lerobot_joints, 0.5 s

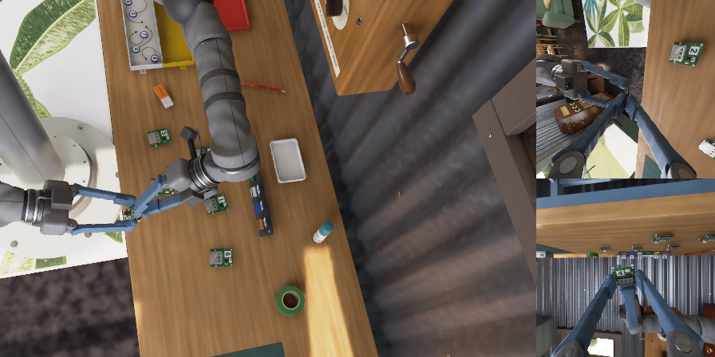R joints 35 46 -71 117 7 -32 53, 530 -26 107, 67 65 -35, -73 67 -15, 38. L joints 65 18 -69 60 142 -105 23, 550 0 125, -40 -59 -70, 56 45 -70, 1. Camera 842 -194 1165, -13 37 -92, 77 63 14
{"right_j1.pos": 35.1, "right_j2.pos": 45.6, "right_j3.pos": -70.5, "right_j4.pos": 117.4, "right_j5.pos": 6.5, "right_j6.pos": -32.2, "right_j7.pos": 52.8, "right_grip.pos": 31, "left_j1.pos": 65.5, "left_j2.pos": 18.3, "left_j3.pos": -68.6, "left_j4.pos": 60.2, "left_j5.pos": 142.2, "left_j6.pos": -105.1, "left_j7.pos": 22.7, "left_grip.pos": 1}

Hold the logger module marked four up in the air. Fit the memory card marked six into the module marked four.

{"right_j1.pos": 34.3, "right_j2.pos": 45.4, "right_j3.pos": -69.9, "right_j4.pos": 117.3, "right_j5.pos": 5.3, "right_j6.pos": -31.5, "right_j7.pos": 53.0, "right_grip.pos": 23, "left_j1.pos": 65.3, "left_j2.pos": 18.3, "left_j3.pos": -68.6, "left_j4.pos": 60.4, "left_j5.pos": 142.1, "left_j6.pos": -105.0, "left_j7.pos": 22.7, "left_grip.pos": 0}
